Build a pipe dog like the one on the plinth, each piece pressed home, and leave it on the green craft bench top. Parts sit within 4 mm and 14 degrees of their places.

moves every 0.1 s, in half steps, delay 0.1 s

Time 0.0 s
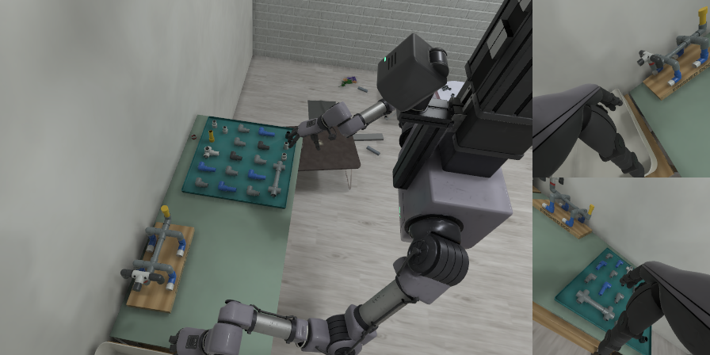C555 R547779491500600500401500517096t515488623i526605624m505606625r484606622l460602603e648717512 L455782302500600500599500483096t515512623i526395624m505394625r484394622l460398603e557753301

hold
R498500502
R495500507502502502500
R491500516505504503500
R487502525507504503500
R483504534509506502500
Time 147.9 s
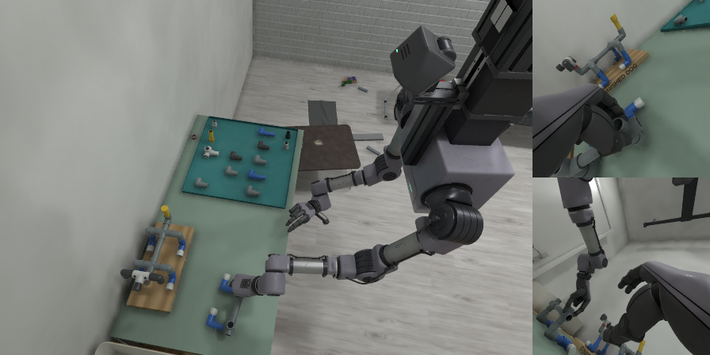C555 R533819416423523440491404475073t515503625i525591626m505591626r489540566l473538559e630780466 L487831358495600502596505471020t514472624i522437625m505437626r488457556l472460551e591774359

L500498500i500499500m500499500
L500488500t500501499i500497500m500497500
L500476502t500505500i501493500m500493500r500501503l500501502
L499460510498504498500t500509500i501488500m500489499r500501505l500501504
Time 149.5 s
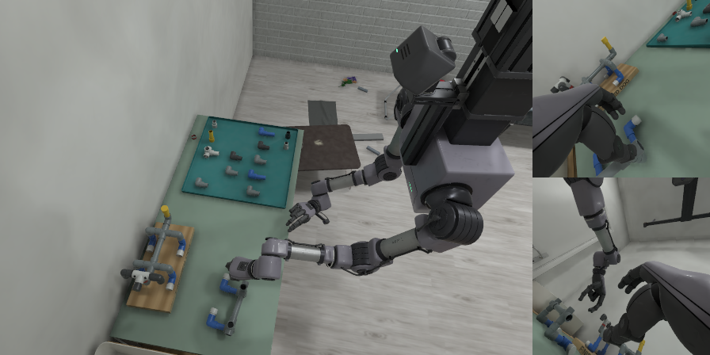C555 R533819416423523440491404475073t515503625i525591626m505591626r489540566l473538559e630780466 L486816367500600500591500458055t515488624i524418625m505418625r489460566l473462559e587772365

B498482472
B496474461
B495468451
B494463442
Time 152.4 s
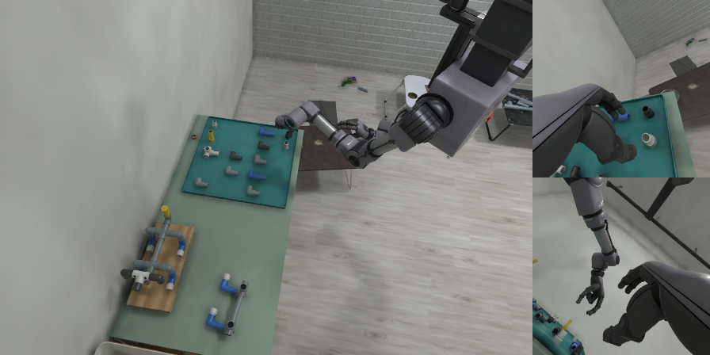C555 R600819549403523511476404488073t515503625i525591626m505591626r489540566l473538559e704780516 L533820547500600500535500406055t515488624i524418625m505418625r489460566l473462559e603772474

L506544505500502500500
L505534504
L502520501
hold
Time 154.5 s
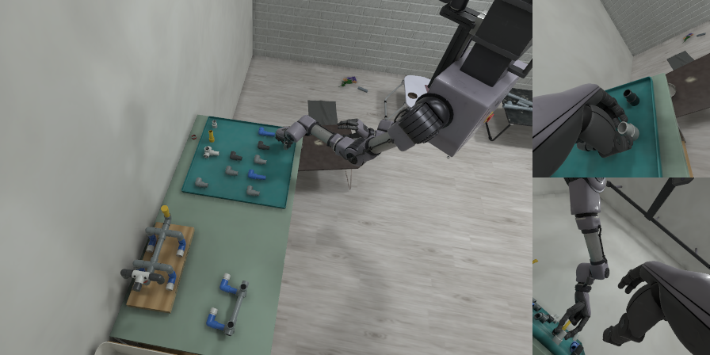C555 R600819549403523511476404488073t515503625i525591626m505591626r489540566l473538559e704780516 L534843548500600500535500406019t515473624i522438625m505439625r489460566l473462559e600770476

Lt500496500i500505500m500505500
L500494500t500498500m500505500
L499484502t500499500i500501500m500501500
L499464502t501491498i500504498m500503498r500500499l500500499
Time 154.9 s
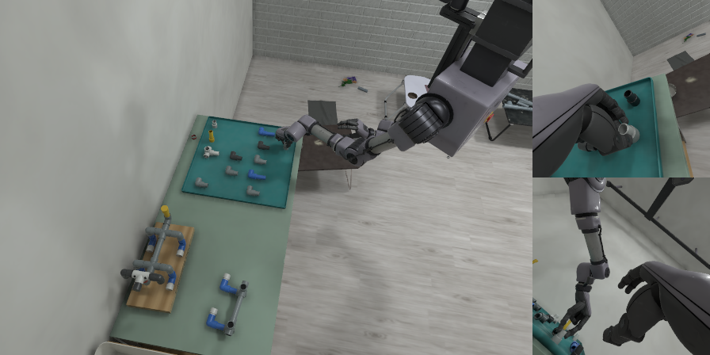C555 R600819549403523511476404488073t515503625i525591626m505591626r489540566l473538559e704780516 L534841548500600500535500406015t515472625i521441626m505443626r489460566l473462559e601770476

L499446502t501482495i499508497m500506496r500500497l500500497
L500436500t502477492i499511496m500509495
L501434498r500500497
L501448498t502479493i499512496m500510496r500500497l500500498
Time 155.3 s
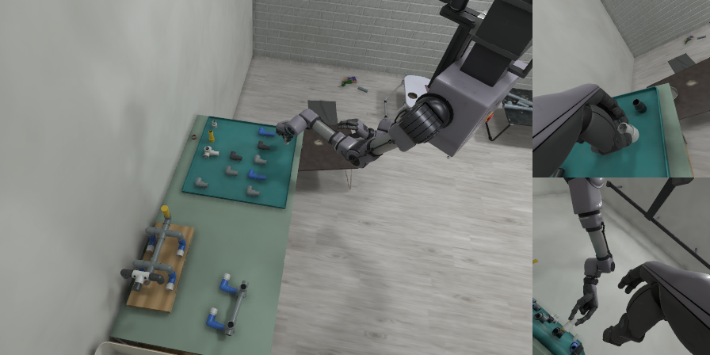C555 R600819549403523511476404488073t515503625i525591626m505591626r489540566l473538559e704780516 L534830548499600500535500406012t515469624i521441625m505443625r489460563l473462557e603771475

L500468500l500500498
L500486500m500511495r500500497l500500498
L500496500r500499497l500499498
hold
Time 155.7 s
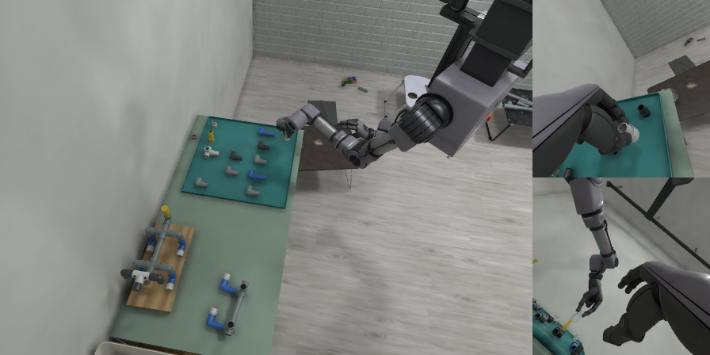C555 R600819549403523511476404488073t515503625i525591626m505591626r489540566l473538559e704780516 L534824548500600500535500406012t515469624i521441626m505443625r489460560l473462554e604772475

Lm500510495r500499498l500499498
B500500501
Lr500499498l500499498 B504502508
B510504521
B517507535
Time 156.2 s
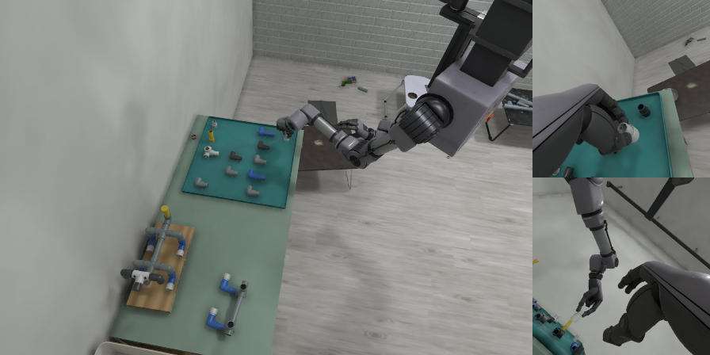C555 R599819549403523511476404488073t515503625i525591626m505591626r489540566l473538559e703780516 L534824547500600500535500406012t515469624i521441626m505443625r488459557l472461552e603772474

B523510549
B528513560
B531515568
B534516572
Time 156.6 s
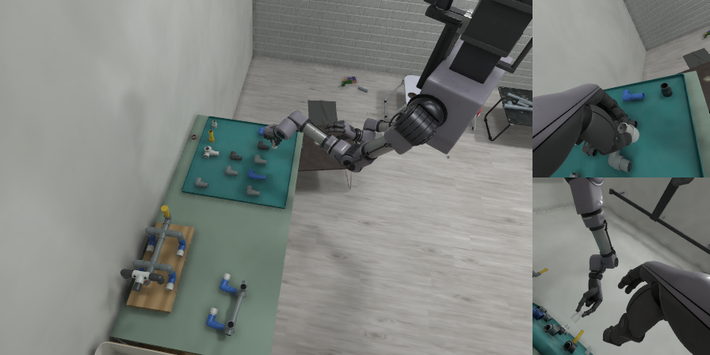C555 R580819542403523498478404485073t515503625i525591626m505591626r489540566l473538559e688780524 L515824532500600500548500412012t515469624i521441626m505443625r488458556l472460551e594772469

B535516574
B532515570
B530514566
B526513558
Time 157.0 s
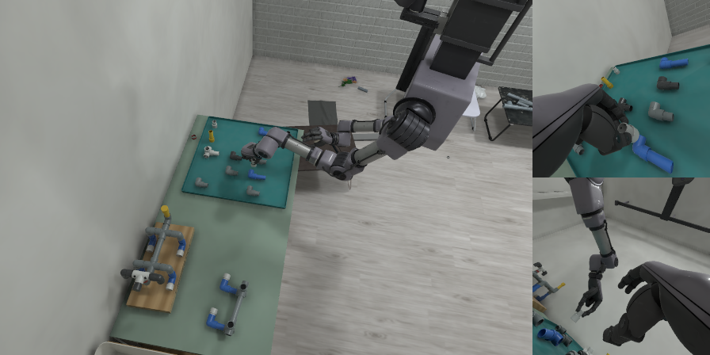C555 R552819526405523477482404481073t515503625i525591626m505591626r489540566l473538559e661780532 L491824502500600500566500425012t515469624i521441626m505443625r488458556l472460551e582772457

B522510547
B516507534
B509503518
hold
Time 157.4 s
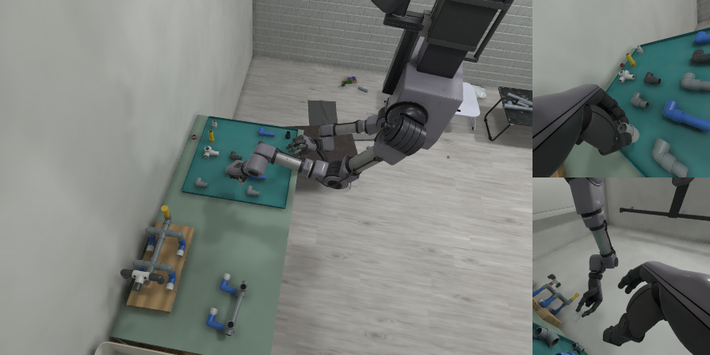C555 R535819511410523462485404478073t515503625i525591626m505591626r489540566l473538559e641780533 L478824478500600500576500435012t515469624i521441626m505443625r488458556l472460551e575772448

hold
hold
hold
hold
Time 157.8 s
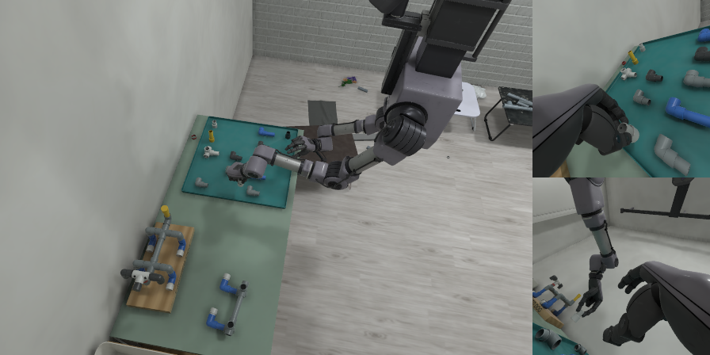C555 R535819511410523462485404478073t515503625i525591626m505591626r489540566l473538559e642780534 L479824478500600500576500436012t515469624i521441626m505443625r488458556l472460551e575772448

R498498501497496497500t500502500i500498500m500497500 L502500506504500499500
R494494502492492494500t500504500i499494500m500495500 L506500511508498497500
R489490506486486490500t500504500i500496500 L509498520516496497500
R486486507481480483500t500504500i500496500m500495500 L512496530525494493500
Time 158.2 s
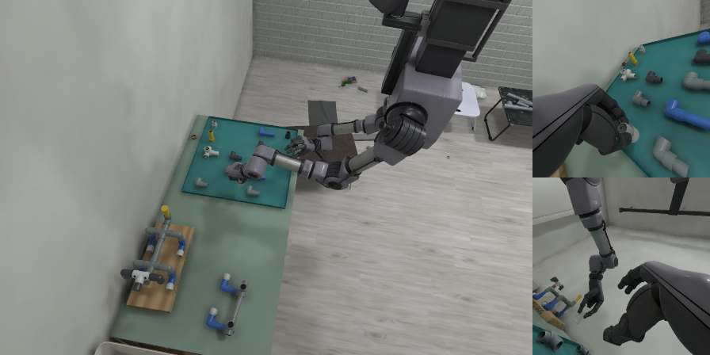C555 R535819511412524459483403480069t515505625i524589626m505589626r489540566l473538559e641780534 L479824479501600502577501436012t515469624i521441626m505443625r488458556l472460551e575772448

R481480511475476477500t500504500i500496500m500495500 L517492536531494491500
R477476512472474474500t500504500 L518488540535492490500
R476474515471474472500t500499500i500501500m500499500 L521486541537492489500
R478472516472474469500t500506500i500498500m500496499r500500499 L520484540537492489500
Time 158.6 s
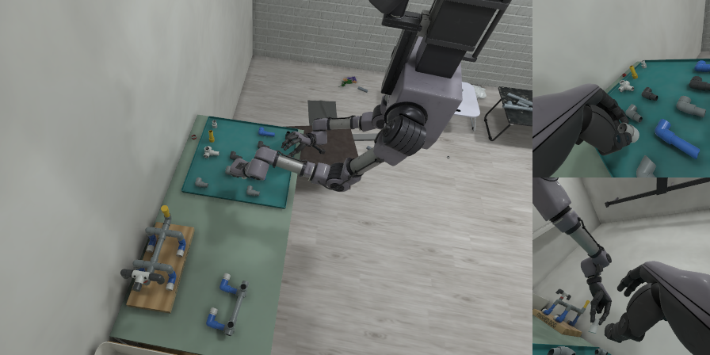C555 R531814512427528438468405495058t515510625i524583626m505583626r489540566l473538559e637780538 L483822488506596527581511442012t515469624i521441626m505443625r488458556l472460551e578773446

R477470519472476468500t500501500i500499500m500499500r500500501 L522478539538492489500
R476470523472480468500t500503500m500498500r500500501 L521476537538494487500
R476468523472482468500i500499500m500501500r500500501 L521472535538494487500
R475466526473482465500 L520468533538494487500
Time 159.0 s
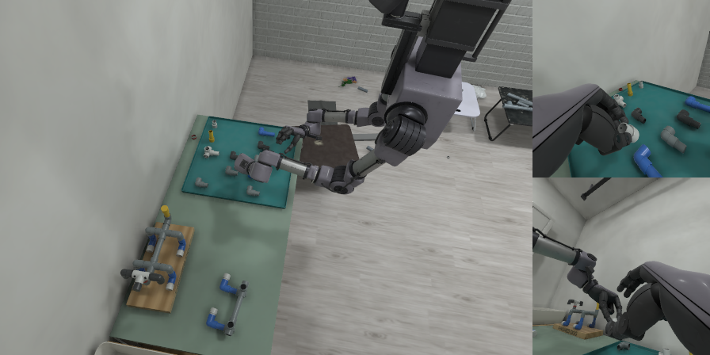C555 R526808516446528421446416506055t515512625i524582626m505581626r489540567l473538559e633780542 L488817498512584553585519451012t515469624i521441626m505443625r488458556l472460551e582775444

R473464526472484463500 L521468531537494485500
R474464528473486465500 L519464529535496486500
R473460531473490465500 L520462527537496485500
R471460531472492463500 L519458525537496485500
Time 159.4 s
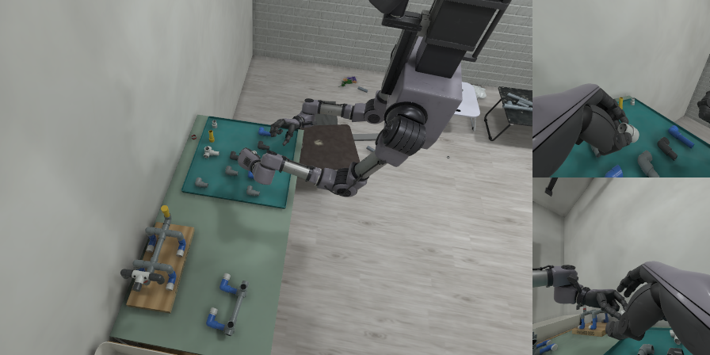C555 R522801521461524411427432513054t515512625i524582626m505581625r489540567l473538559e630779545 L492809505517568572589521459012t515469624i521441626m505443625r488458556l472460551e584776443

R471458531472492463500 L521458522535496484500
R469454534471494466500 L522454520536498483500
R470454536472498468500 L520454516536498483500
R471454531473498465500 L519452512536498483500
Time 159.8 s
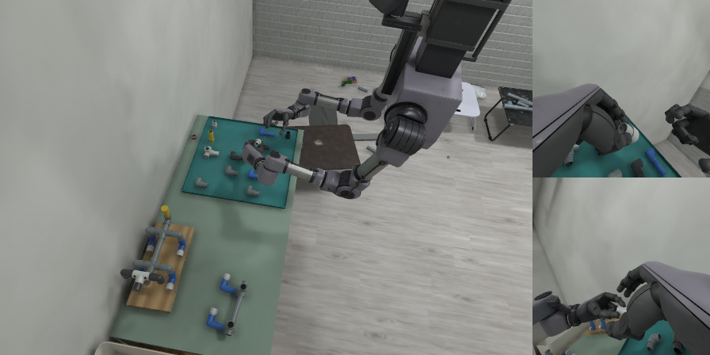C555 R516791528472514405412458520054t515512625i524582626m505581625r489540567l473538559e626778549 L497799510521544587592521467012t515469624i521441626m505443625r488458556l472460551e587777441

R471458521475500471500 L518452510536500483500
R474464509479500478500 L518450509535500484500
R481478494487500486500 L516456503531500485500
R486486484493502492500 L515462501527502486500
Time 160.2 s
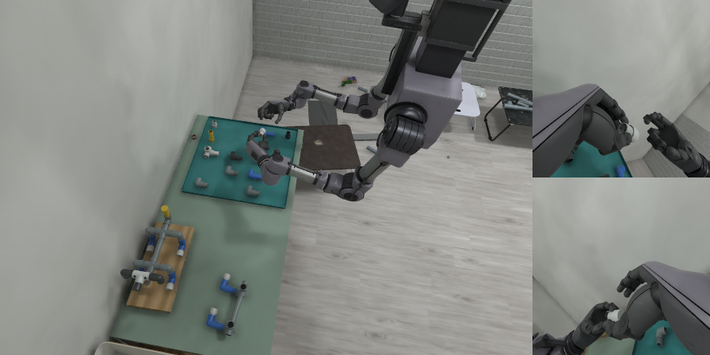C555 R510782533475503403405482524054t515512625i524582626m505581625r489540567l473538559e623778550 L501787513524517596595517473012t515469624i521441626m505443625r488458556l472460551e591778439

R492494482 L510472499520502491500
R495500485499500498500 L506482500511500494500
L503492501506500498500
hold
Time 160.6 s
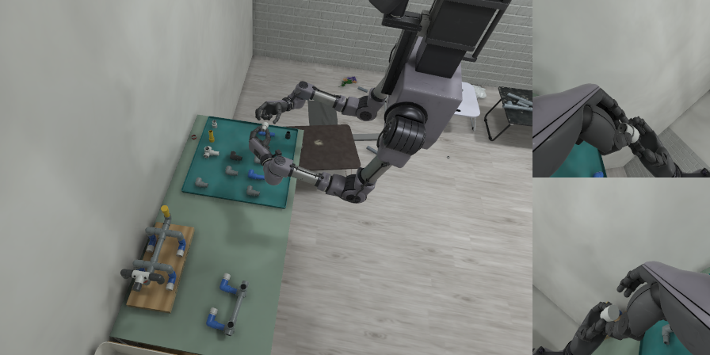C555 R508780529474500403404486525054t515512625i524582626m505581625r489540567l473538559e621778546 L503780513525500597596514475012t515469624i521441626m505443625r488458556l472460551e593779438

hold
R500500500
Rt500501500i500498500m500498500
R499500496t500505500i500495500m500495500
R497500492498500501500
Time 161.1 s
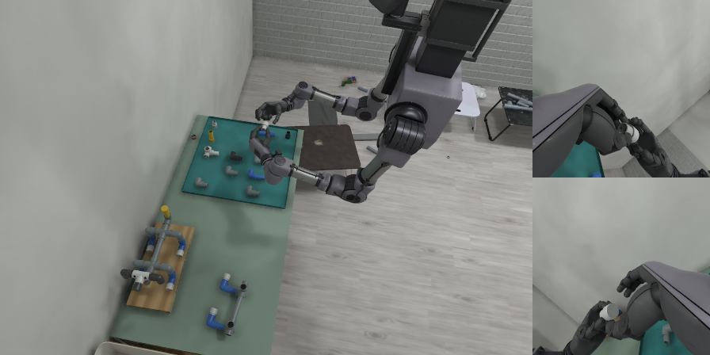C555 R508780529474501403404486525052t515513625i523580626m505580625r489540567l473538559e621778546 L503780513525500597596514475012t515469624i521441626m505443625r488458556l472460551e592779438

R497500484i500495500m500495500
R495502479498502501500t500504500i499494500m500495500
R496502476498502501500t500504500i499494500m500495500
R497502478498502501500t500504500i499494500m500495500
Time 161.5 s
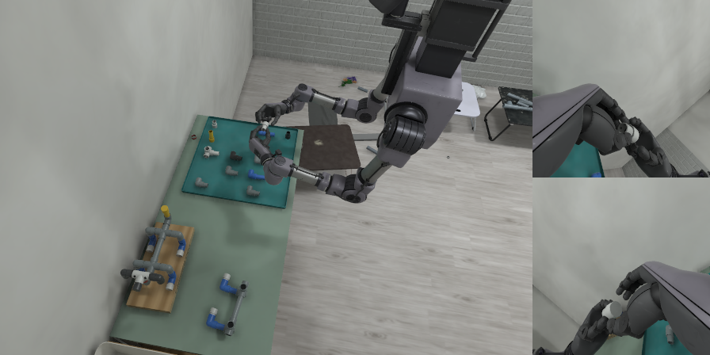C555 R507780525474499404404486526041t515518625i523574626m505574625r489540567l473538559e621778544 L503780513525500597596514475012t515469624i521441626m505443625r488458556l472460551e592779438

R497500484t500504500i499494500m500495500
R497500491498500501500t500505500i499494500m500495500
Rt500505500i499494500m500495500
Rt500505500i499494500m500495500
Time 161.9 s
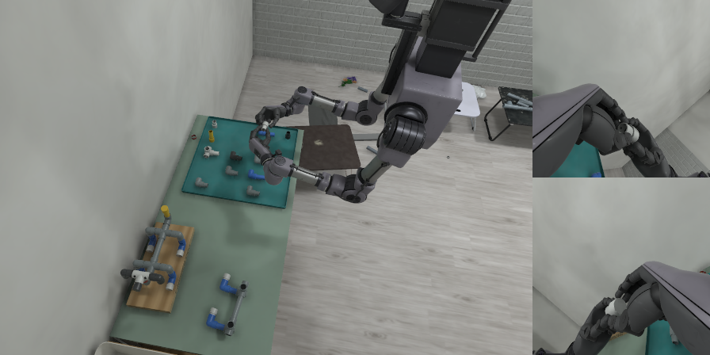C555 R506780522473498404405486527028t515524625i522566626m505567625r489540567l473538559e620778540 L503780513525500597596514475012t515469624i521441626m505443625r488458556l472460551e592779438

Rt500505500i499493500m500495500
Rt500502500i500498500m500495500
Rt500500499i500499499m500495500
Rt500507498i500494498m500498499r500500499
Rt501515496i499490497m500496497r500500497l500500498
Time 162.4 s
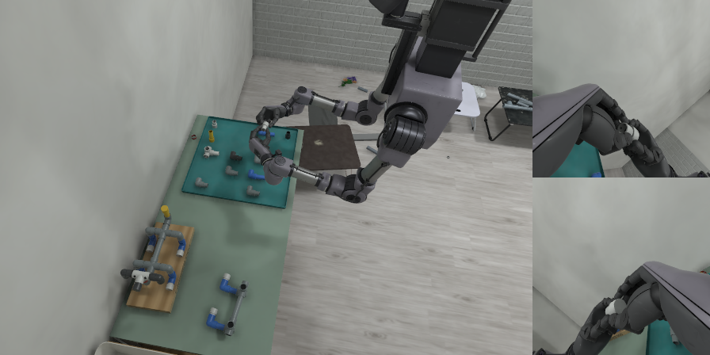C555 R506780522473498404405486527023t515524625i522563626m505563626r489540567l473538559e620778540 L503780513526500597596514475012t515469624i521441626m505443625r488458556l472460551e592779438

Rt501518496i499489497m500495497
Rm500494497r500500497l500500497
Rt502516496m500494498r500500497
Rr500500497l500500498
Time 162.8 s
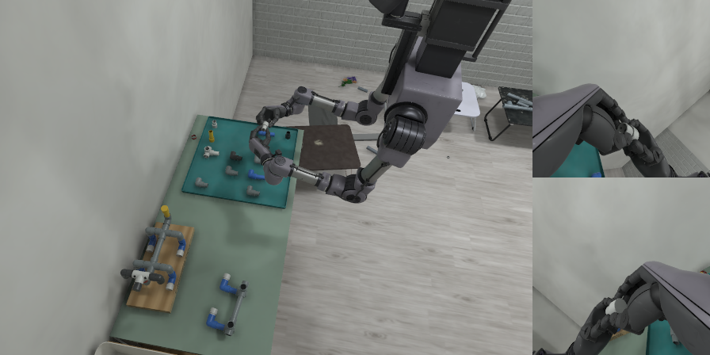C555 R506780522473498404405486527021t515527624i522562626m505563625r489540563l473538557e620778540 L503780513525500597596514475012t515469624i521441626m505443625r488458556l472460551e592779438

Rr500500497l500500498
hold
Rr500501497l500500498
Lt502484496i499510497m500507497r500499500
Rr500501497l500501498 L501500502t501495499i500503499m500503499
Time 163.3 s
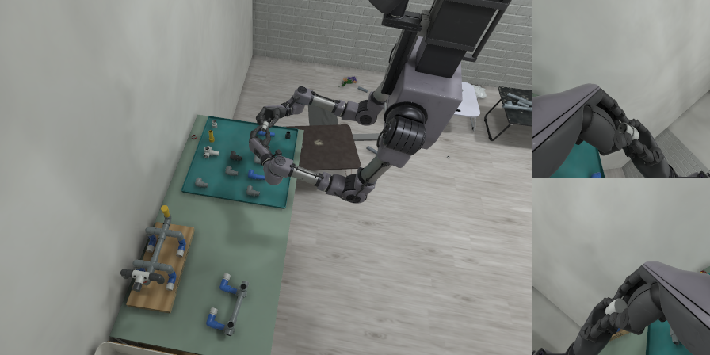C555 R506780522473498404405486527021t515527624i522562626m505563625r488541559l473538554e620778540 L503780513525500597596514475012t515469624i521441626m505443625r488458556l472460551e592779438

Lt500501500i500499500m500499500r500501500
Lr500501500
Rr500501499l500501498 L500500500i500499500m500499500
L499500498t500500499i500499500m500499500
L498500494t500502500i500497500m500497500
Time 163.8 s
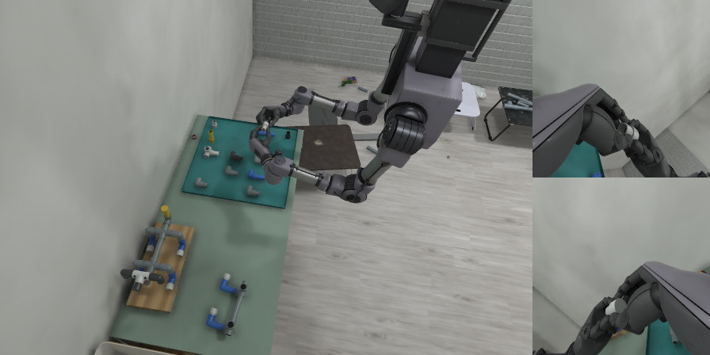C555 R506780522473498404405486527021t515527624i522562626m505563625r488542556l472539551e620778540 L503780513526500597596514475016t515472624i522439626m505441626r488458556l472460551e592779438

L494504483497500499500t500506500i501492500m500491500r500501503l500501502
L490510472496500499500t500509500i501490499m500487499r500501505l500501504
L486528460487498498500t500511500i501488500m500487500r500501508l500501504
L481550458475496496500t500511500i501489500m500488500r500501506l500501505
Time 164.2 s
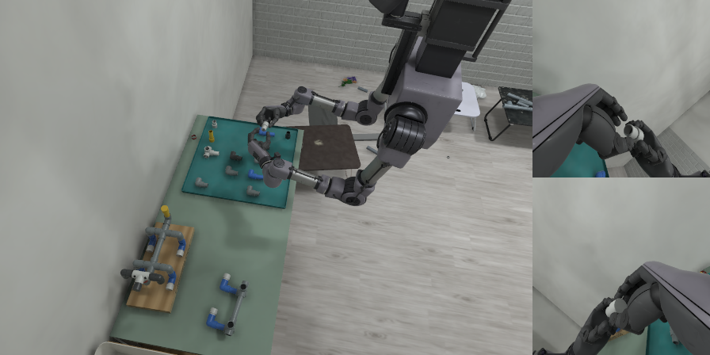C555 R506780522473498404405486527021t515527624i522562626m505563625r488542556l472539551e620778540 L502782509525502597596513475032t515478624i522431625m505431625r489460559l473461554e591779435

L477578457463492496500t500511500i501489500m500489500r500500505l500501504
R500500500 L475596458454490495500t500511500i501489500m500489500l500501504
L477604453445488494500t500507500
L477602447440488493500t500503500
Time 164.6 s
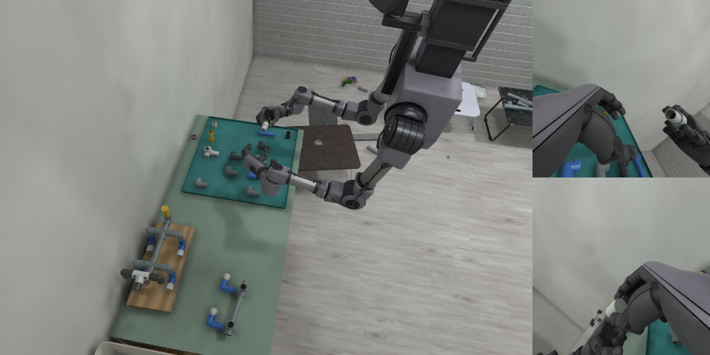C555 R506780522473498404405486527021t515527624i522562626m505563625r488542556l472539551e620778540 L496804498520535592598500479061t515492624i524416626m505416625r489460566l473462559e590778431

L478594438441486495500t500499500
L478586431441486495500
L482576424440486498500
L482564419441484500500
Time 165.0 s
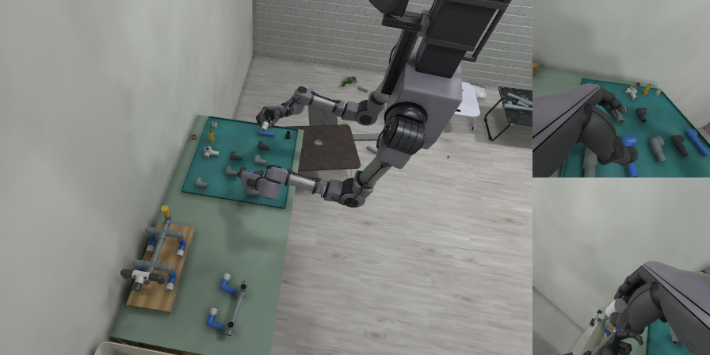C555 R506781522473498404405486527021t515527624i522562626m505563625r488542556l472539551e620778540 L492822484515566574599490489062t515492624i524415626m505415625r489460566l473462560e589778433

L483552415439484500500
L483540415439484502500
L484526417440484504500
L486514416441486506500
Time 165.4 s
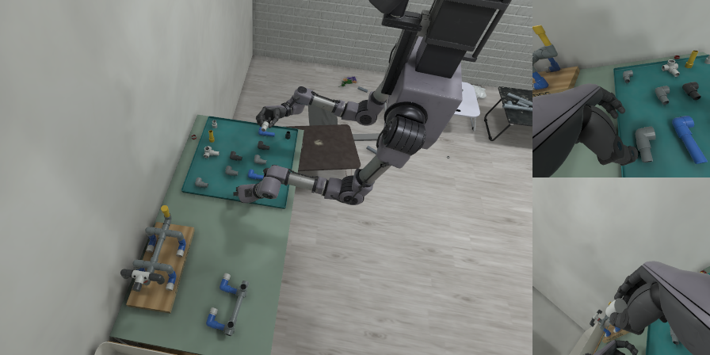C555 R506780522473498404405486527021t515527624i522562626m505563625r488542556l472539551e620778540 L488834462506594535599490508062t515492624i524415626m505415625r489460566l473462560e589778436

L488502430449488507500
L488494443456490507500
L491492461468494505500
L495494479480496505500
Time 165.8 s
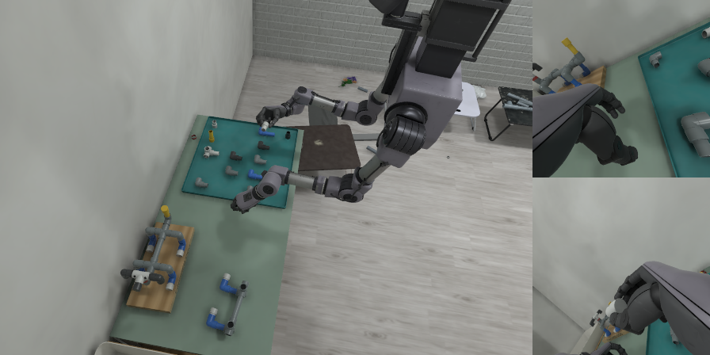C555 R506781522473498404405486527021t515527624i522562626m505563625r488542556l472539551e620778540 L485834449501600506599498516062t515492624i524415626m505415625r489460566l473462560e589778438

L497496491491498503500
Rt503515496r500501500l500501500
hold
L500500500
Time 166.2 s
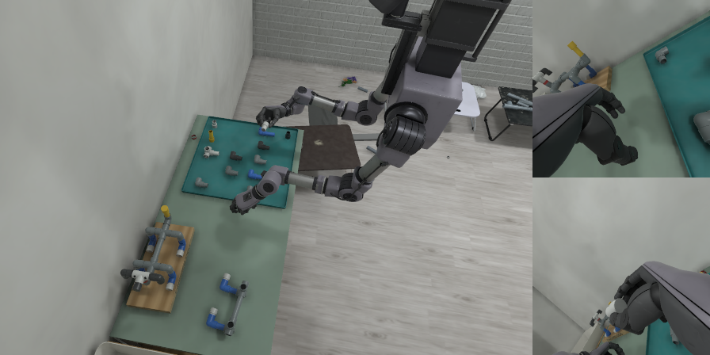C555 R506780522473498404405486527021t515527624i522562626m505562625r488543556l472540551e620778540 L485833446500600500599500517062t515492624i524415626m505415625r489460566l473462560e589778439

hold
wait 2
L502502499
hold
hold
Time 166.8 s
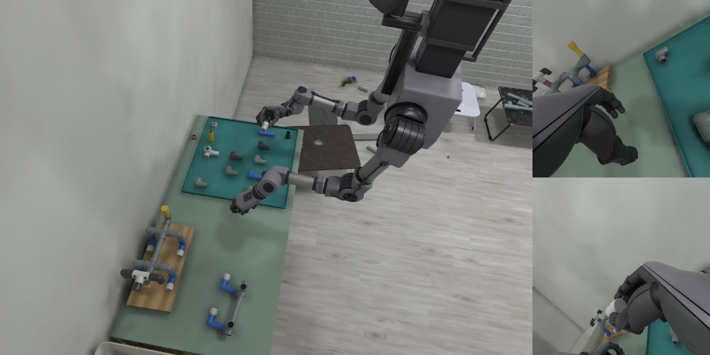C555 R506781522473498404405486527021t516527624i522562626m505562625r488543556l472540551e620778540 L485834446500600500599500517062t515492624i524415626m505415625r489460566l473462560e589778438

hold
hold
B501495502
B503488506
L499500504 B506479511
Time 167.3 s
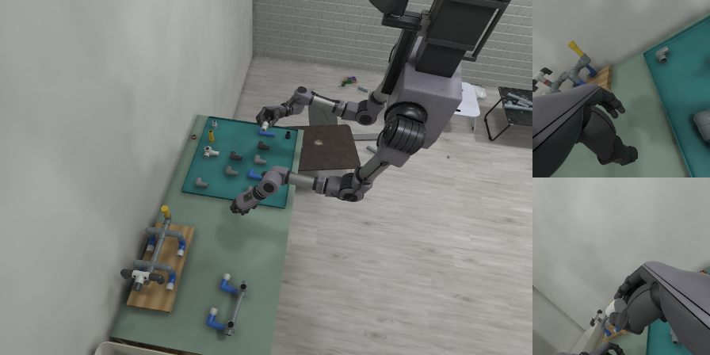C555 R506781523474497403404486526021t516527624i522562626m505562625r488543556l472540551e620778542 L485834447500600500598500518062t515492624i524415626m505415625r489460566l473462560e590778440

B509469516
B511461520
B513454523
B515449526
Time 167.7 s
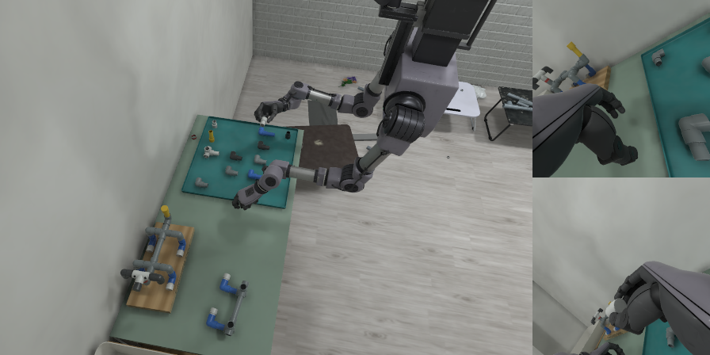C555 R504781532479497402403486521021t516527624i522562626m505562625r488543556l472540551e616778558 L487834455500600501597500523062t515492624i524415626m505415625r489460566l473462560e592778454

B517443529
B518439531
B519436533
B520433535
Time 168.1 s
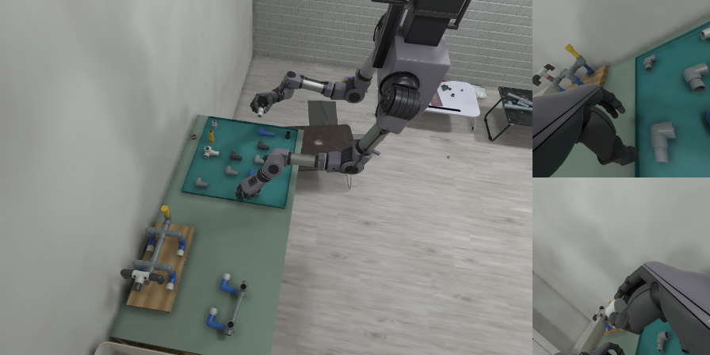C555 R499781547489497401402486512021t516527624i522562626m505562625r488543556l472540551e609778583 L490834469500600501595500532062t515492624i524415626m505415625r489460566l473462560e594778477

B521432535
B521433535
Rt501515496m500494497 B520436533
B519438532
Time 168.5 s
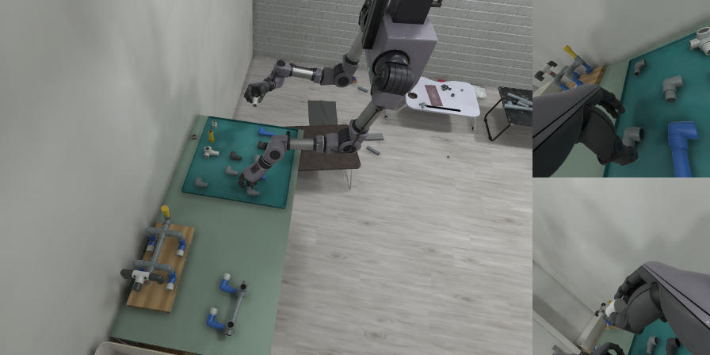C555 R493781562498498400401486502021t516527624i522562626m505562625r488543556l472540551e600778604 L491834483499600501591500541062t515492624i524415626m505415625r489460566l473462560e594778497

B517442530
B516447528
B514453524
B512459521
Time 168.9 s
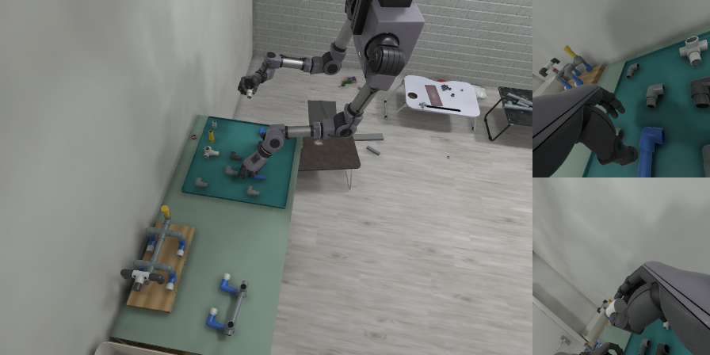C555 R485780576508498400401486493021t515527624i522562626m505562625r488543556l472540551e586778631 L491834497499600500587500549062t515492624i524415626m505415625r489460566l473462560e591778525

B509467517
B507475513
B504484508
B502493504
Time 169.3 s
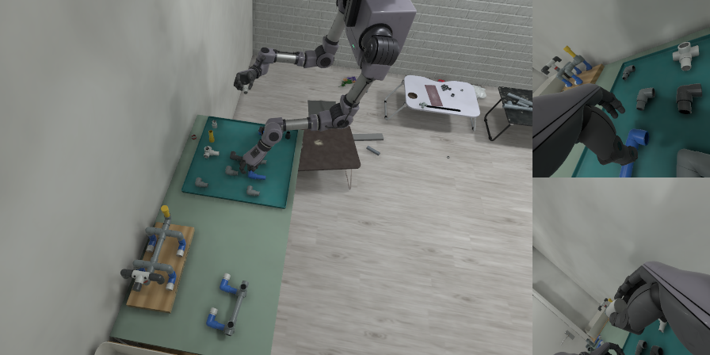C555 R481780582511498401402486489021t515527624i522562626m505562625r488543556l472540551e581778640 L490834503499600500585500553062t515492624i524415626m505415625r489460566l473462560e590778534

hold
hold
hold
hold
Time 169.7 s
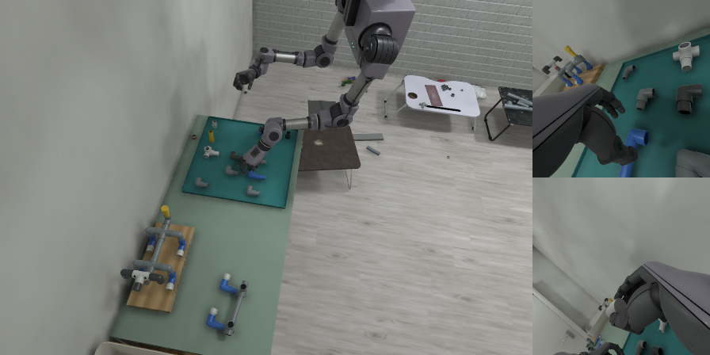C555 R481780581512498401402486489021t515527624i522562626m505562625r488543556l472540551e580778641 L490834503500600500585500553062t515492624i524415626m505415625r489460566l473462560e590778535

L500508500t500499500m500501500
L498516496t500495500i500504500m500505500
L498528496500498500500
L498538496t500495500i500504500m500505500
